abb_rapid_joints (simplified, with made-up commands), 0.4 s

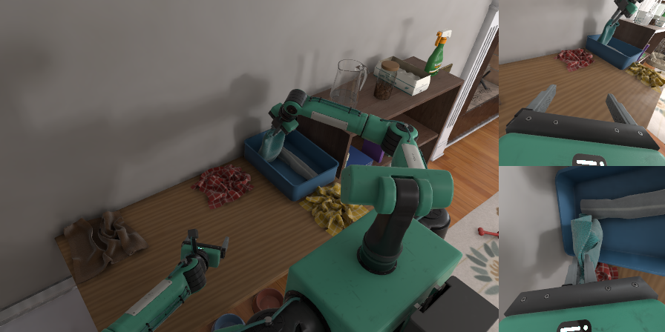R joints 85 49 -80 78 72 -71 -66, 778 -382 197, 46 0 -89, -89 -10 -45, 9. L joints 67 60 -93 130 7 -26 66, 529 100 139, 61 -69 -38, -75 -66 1, 100. Torso joints 657. Base. Camera -157 535 1158, 57 -49 -66, -62 -78 4
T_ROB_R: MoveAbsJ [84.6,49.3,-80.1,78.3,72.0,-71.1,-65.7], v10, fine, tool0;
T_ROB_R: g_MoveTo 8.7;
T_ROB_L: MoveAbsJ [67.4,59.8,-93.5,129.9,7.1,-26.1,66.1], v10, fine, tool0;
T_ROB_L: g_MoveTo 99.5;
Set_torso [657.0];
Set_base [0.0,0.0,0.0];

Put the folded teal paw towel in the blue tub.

T_ROB_R: MoveAbsJ [82.4,53.6,-82.6,85.9,71.1,-68.5,-59.0], v150, fine, tool0;
T_ROB_R: g_MoveTo 4.2;
T_ROB_L: MoveAbsJ [67.7,59.8,-93.6,130.0,7.4,-26.1,66.0], v10, fine, tool0;
Set_torso [655.5];
Set_base [0.0,-0.1,0.0];
